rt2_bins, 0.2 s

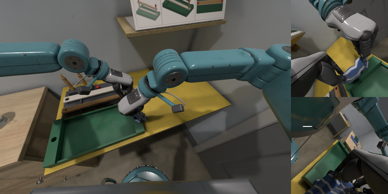R 365 42 147, 20 6 -98, -31 95 0, 0, tips 13 35 125, 17 50 125, 7 45 63. L 456 72 147, 0 -1 -100, -31 95 -1, 0, tips 15 -35 125, 17 -51 125, 7 -45 63. Base. Head -2 52. Camera 183 -3 480, 62 -2 -79, -4 -100 0

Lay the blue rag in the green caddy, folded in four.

0 119 155 108 128 128 128 255 128 128 128 128 128 128 128 128 128 119 155 108 128 128 128 255 128 128 128 128 128 128 128 128 128 128 128 128 128 128
